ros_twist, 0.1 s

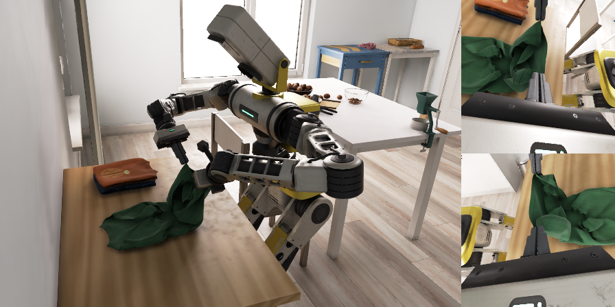R 309 -75 153, -16 75 -65, 99 14 -8, 2. L 306 109 153, -13 -75 -64, -99 11 8, 2. Base. Camera 743 1041 710, -44 -80 -41, -88 47 3

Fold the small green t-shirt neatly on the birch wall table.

right_twist: {linear: {x: -0.101, y: -0.005, z: -0.080}, angular: {x: 0.20, y: -0.39, z: 0.50}}
right_gripper: {position: 0.002}
left_twist: {linear: {x: -0.102, y: 0.000, z: -0.076}, angular: {x: -0.16, y: -0.38, z: -0.49}}
left_gripper: {position: 0.002}
cmd_vel: {linear: {x: 0.000, y: 0.000}, angular: {z: 0.00}}
